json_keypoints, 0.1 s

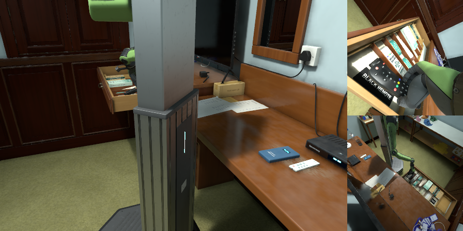R 356 -533 800, -40 -19 -90, 67 -73 -15, 37, tips 16 19 124, 24 72 126, 6 71 125, -10 43 56. Base. Camera -454 683 1226, 40 -83 -39, -90 -43 0
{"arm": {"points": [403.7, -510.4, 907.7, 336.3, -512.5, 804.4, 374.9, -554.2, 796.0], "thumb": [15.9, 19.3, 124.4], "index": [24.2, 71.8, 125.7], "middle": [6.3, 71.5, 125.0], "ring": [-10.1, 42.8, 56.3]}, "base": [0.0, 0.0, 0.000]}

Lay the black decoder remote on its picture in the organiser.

{"arm": {"points": [400.9, -511.6, 892.7, 340.6, -517.3, 786.8, 369.6, -548.2, 780.7], "thumb": [19.8, 55.4, 112.3], "index": [21.7, 51.1, 119.7], "middle": [5.1, 54.0, 118.2], "ring": [-10.0, 41.9, 56.8]}, "base": [-0.1, 0.0, 0.000]}
